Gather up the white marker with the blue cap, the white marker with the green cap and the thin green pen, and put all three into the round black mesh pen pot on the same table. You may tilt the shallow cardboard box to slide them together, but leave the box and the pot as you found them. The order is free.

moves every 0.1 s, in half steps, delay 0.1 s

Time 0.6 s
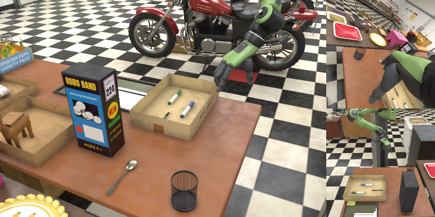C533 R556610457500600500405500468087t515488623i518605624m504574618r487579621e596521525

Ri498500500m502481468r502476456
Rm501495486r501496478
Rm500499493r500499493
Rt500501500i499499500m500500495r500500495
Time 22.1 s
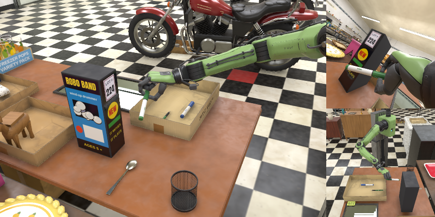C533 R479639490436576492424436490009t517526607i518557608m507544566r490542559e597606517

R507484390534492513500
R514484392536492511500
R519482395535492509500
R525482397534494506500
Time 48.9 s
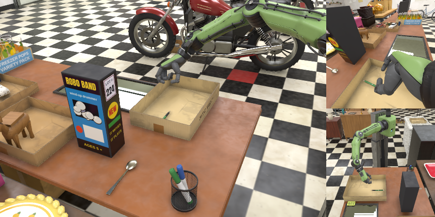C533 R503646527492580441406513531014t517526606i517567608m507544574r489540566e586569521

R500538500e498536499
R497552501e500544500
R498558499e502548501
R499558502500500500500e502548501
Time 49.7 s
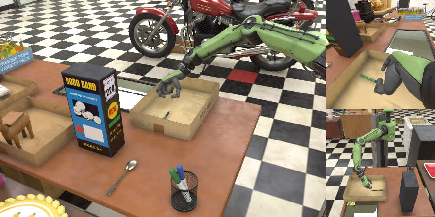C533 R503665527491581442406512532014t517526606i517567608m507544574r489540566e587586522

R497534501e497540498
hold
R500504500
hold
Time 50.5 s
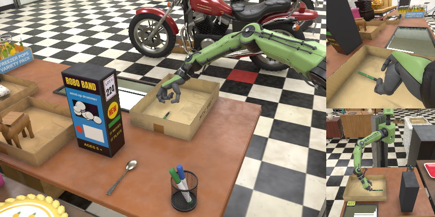C533 R502671527491581441406513531014t517526606i517567608m507544574r489540566e586594521

R497546486511514505500
R499546487513514506500
R499538490514514504500
R499530494512512503500
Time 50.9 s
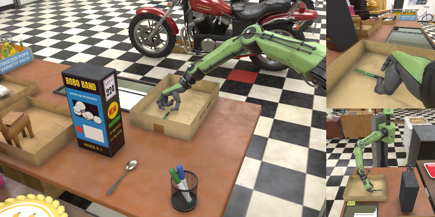C533 R502680525484585450409506541014t517526606i517567608m507544574r489540566e588596522

R501520498511510502500
R503516499508508503500
R503510499506506502500
R501508498504504501500
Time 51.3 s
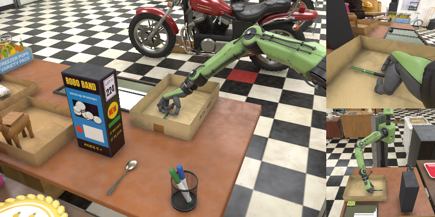C533 R502684525479588457412502547014t517526606i517567608m507544574r489540566e589596523

R498504499
hold
hold
Rt500504500i500496500
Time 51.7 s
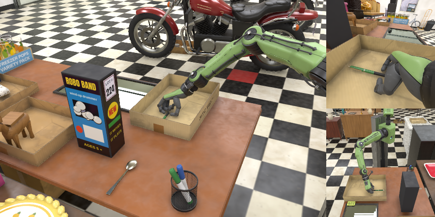C533 R501685525478588458412501548014t517526606i517567607m507544574r489540566e589597523

Rt500505500
Ri500496500
R501502498500500500500i501496500
Rt500502500i501496500
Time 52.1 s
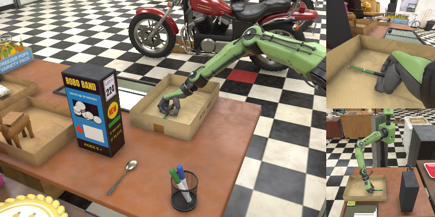C533 R501685525478588459412501548008t518530606i518563607m507544574r489540566e589597523

Ri501496501
Rt500503501i500496501
Ri500496501
Rt499504500i500495500
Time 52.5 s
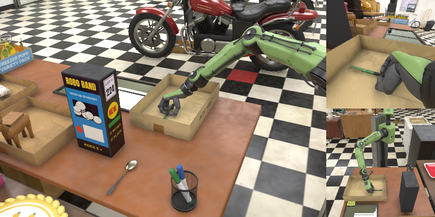C533 R501685525478588459413501549004t518533606i519559608m507544574r489540566e589597523

Ri500495500
Rt499504500i500495500
Rt500500499i500499499
R503504499t500502498i501497498m500500499r501500499
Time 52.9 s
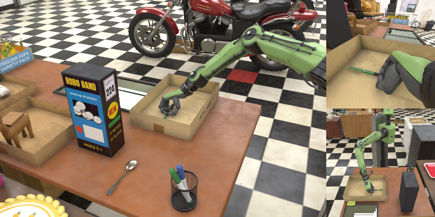C533 R501684525478588459413501549000t518535607i519555608m507544574r489540566e589597523

Rt500504497i501495497m500500497r501500497
R503502499i501495497
R501498498498496499500t500506498i501494498m500500497r500500497
R500492500494494498500m500500497r500500497
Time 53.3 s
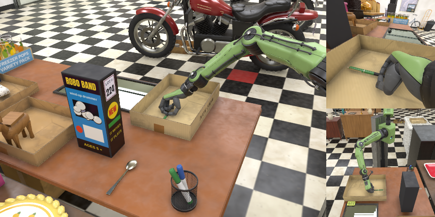C533 R501685525478588459413501548000t518535606i519554607m507544571r490540563e589597523

R499484502491492499500i501495498m500500497
R499476502489490498500t500503499i500497499m500500497r500500497
R499466502486486496500i500498499m500500497r500501498
R499452502483484493500
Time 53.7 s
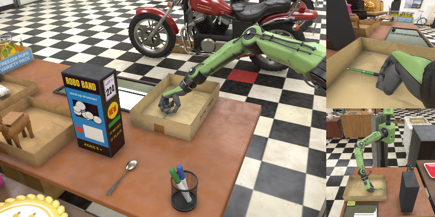C533 R501681525482586452410505542000t518535606i519554608m507544568r490540560e589596522

R499442502483482493500r500501499
R497440501484484495500r500501500
R500458500489490498500
hold
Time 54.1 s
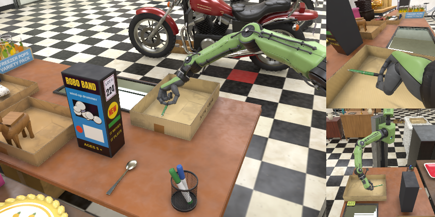C533 R501670525492580441406513531000t517535606i519554608m507544566r490542559e586593521

hold
hold
R501496498
R501484498e498482499
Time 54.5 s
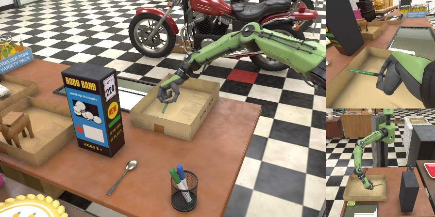C533 R501669525492579440405513530000t517535606i519554608m507544566r490542559e586593521

R501468498e498466499
R500452500e498456499
R500442500e497448498
R501440498e497448498
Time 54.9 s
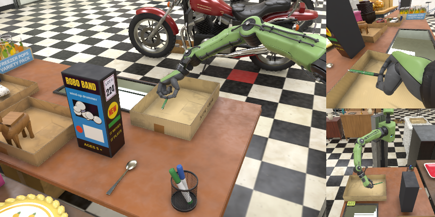C533 R501662525492579440405513530000t517535606i519554608m507544566r490542559e586587521

R501444498e497450498
R503450499e498452499
R504454498e500454500
R504462498e502456501
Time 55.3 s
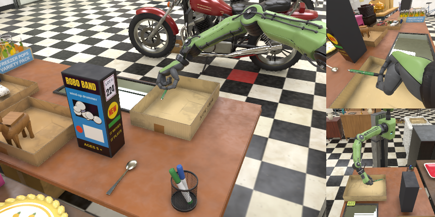C533 R501651525493579439405514529000t517535606i519554608m507544566r490542559e585577521

R503476499e502470501
hold
R500500500
Rt501502499i500497498m500500501
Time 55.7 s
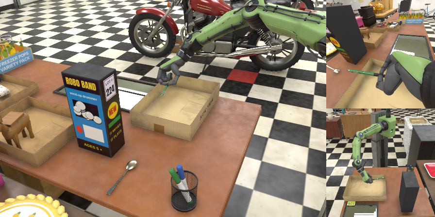C533 R502647525492580440406513530000t517535606i519554608m507544566r490542559e586570521

hold
hold
R490498482502496508500
R480498461505492518500
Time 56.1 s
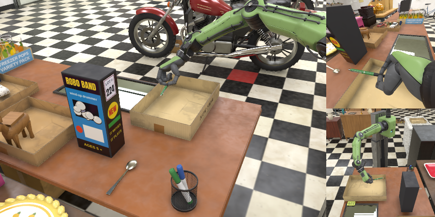C533 R501647525492580440405513530000t518535606i519554608m507544567r490542559e586570521

R473498442509488527500
R471496431511488534500
R471494424512488537500
R472492419514490538500t501503499
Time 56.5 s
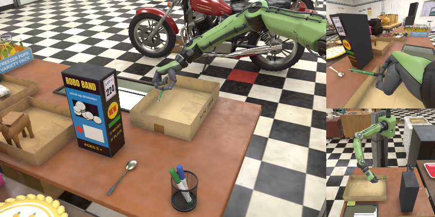C533 R495646513481581444403492522000t518535606i519554608m507544567r490542559e589573523

R474490419516492537500
R477488415517492535500
R480484413520492535500
R484482411521494533500
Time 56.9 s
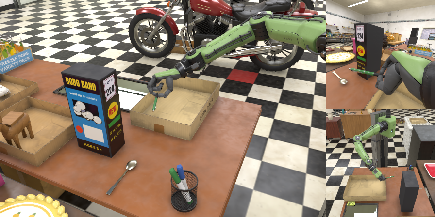C533 R489644496463580452407465513000t519535606i519554608m507544567r490542559e594583524

R487482410524496533500
R493480409527496532500
R497476410529496529500
R502474410530496527500
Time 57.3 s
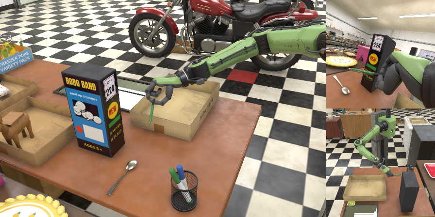C533 R487640478447577465417444502000t519535606i519554608m507544567r490542559e598598522

R507472409531496525500
R510472411535498523500
R517472413536500521500
R521472413536500519500
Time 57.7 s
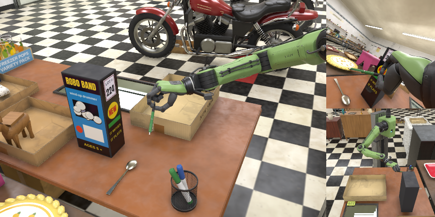C533 R488634461434573481428432486000t519535606i519554608m507544567r490542559e599614514

R526470417535498516500
R528470420536498511500
R530470424535500509500
R532472425534498506500
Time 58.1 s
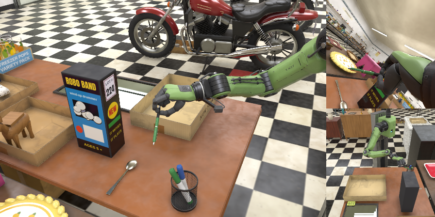C533 R493628444427569499435431469000t519535606i519554608m507544567r490542559e599632499

R534472427534496503500
R534474429533494498500
R534476429532492495500
R534480429534488491500
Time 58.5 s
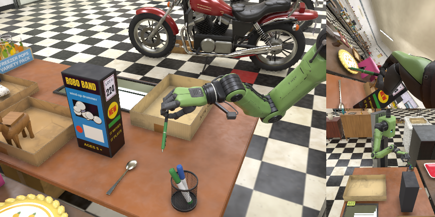C533 R499622430427567513436439452000t519535606i519554608m507544567r490542559e596646476

R532486433535484490500
R528490435534480489500
R525498440532478488500
R521506447532476488500
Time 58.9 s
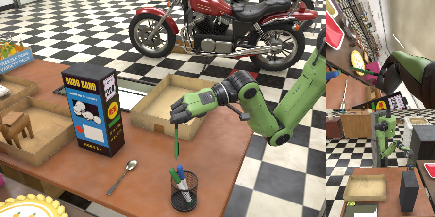C533 R506619417429567521440457433000t519535606i519554608m507544567r490542559e594651450

R514514457532476488500
R508518467532478488500
R502522475531478489500
R500528481530480491500
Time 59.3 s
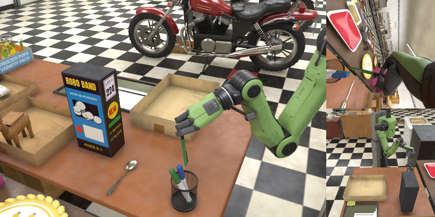C533 R508622409431568526449480416000t519535606i519554608m507544567r490542559e592650434

R503538488520486494500
R505544492509492497500
R505532496
Rt500502499i501497498
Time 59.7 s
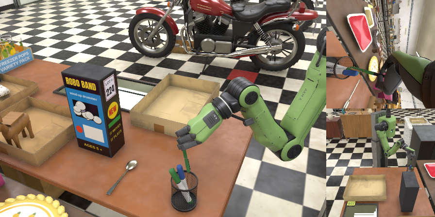C533 R509630407431567528456493411000t519535606i519554608m507544567r490542559e595651431

R500502500500500500500
hold
R502500501502498501500
R507502507506496506500
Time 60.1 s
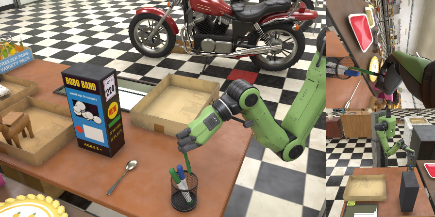C533 R509630407431567528456493410000t519535606i519554608m507544567r490542559e596651431

R514512512508494513500
R516546508507496512500
R514580497
R510592492502498501500
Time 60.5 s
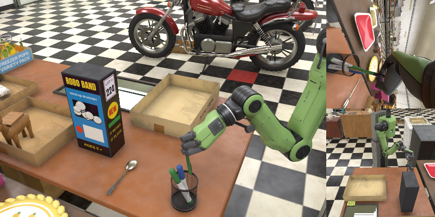C533 R511636409426561529459494409000t518535606i519554608m507544567r490542559e603654433

R508582491
R507566493
R506552494
R505538496
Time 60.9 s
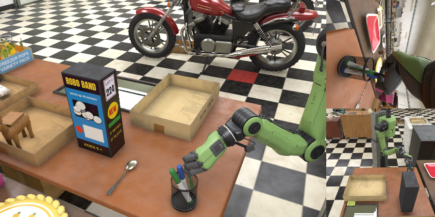C533 R513652407426561529460494409000t518535606i519554608m507544567r490542559e616656435

R505528496i500498499
R502514497t500501500i500499500
Rt500499500i500501500
Rt500498500i500502500
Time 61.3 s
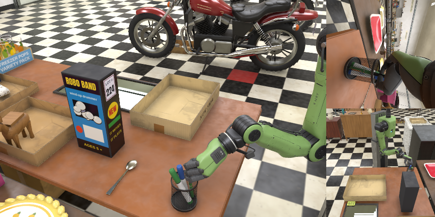C533 R514657407426561528460494408000t518534607i519554608m507544567r490542559e620657436

Rt500496500i500504499
Rt500495500i500504500
Rt500494501i499509500m500500503r500499503
Rt499498500m500500505r500499505
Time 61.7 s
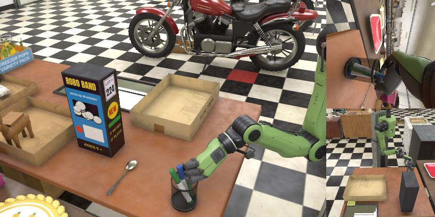C533 R514657406426561528460494408006t518530607i519558608m507544567r490542559e620657436

Rm500500506r500499505
Ri499502500r500499504
R500500500500500500500
Rm499500501
Rr500500501
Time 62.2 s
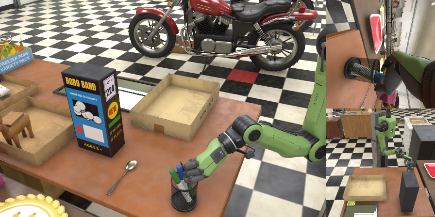C533 R514657406426561528460494408011t517529607i518565608m506544574r490540565e620656436

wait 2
R507486497497500493500
R513470494496502488500
R522450495494502484500
R528436504494504484500t499496500i499504500
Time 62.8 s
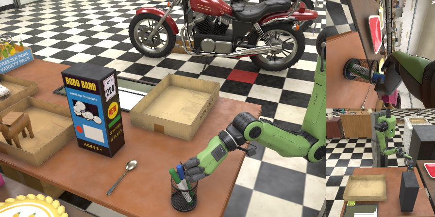C533 R515654406429564528460495409011t517529607i518565608m506544574r490540566e618656434

R522420529498506489500t499488502i499512500
R513412554503510495500t497485508i498520511
R504420574509514501500t498482515i498523518
R500434584511518505500t500475515i499523515
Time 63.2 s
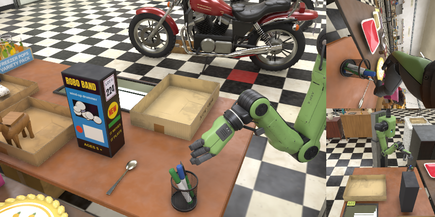C533 R520639411435570530455496411026t516519609i516576611m506544574r490540566e608655435

R500452581513518506500t502475508i500520504
R501464568511514505500t501482502
R501480539507508504500t499492499
R500492514502504501500
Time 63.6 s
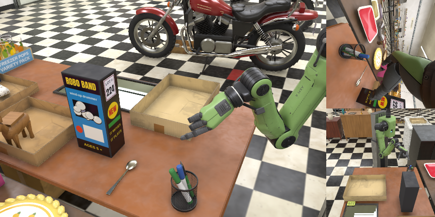C533 R520628427436565542446501416068t517491624i515604624m506544574r490540566e597653449

Rt499499500
hold
hold
hold
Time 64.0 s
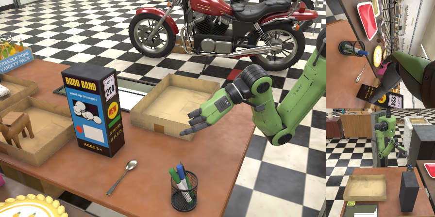C533 R520627429437564543444502417072t515487623i515606623m506544574r490540566e596652452

hold
hold
hold
hold
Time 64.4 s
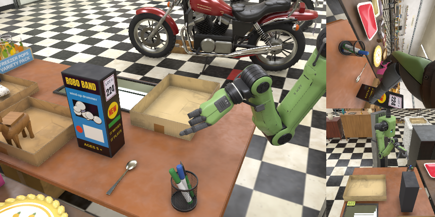C533 R520627429437564543444502417072t515488623i515606623m506544574r490540566e596652452

hold
hold
hold
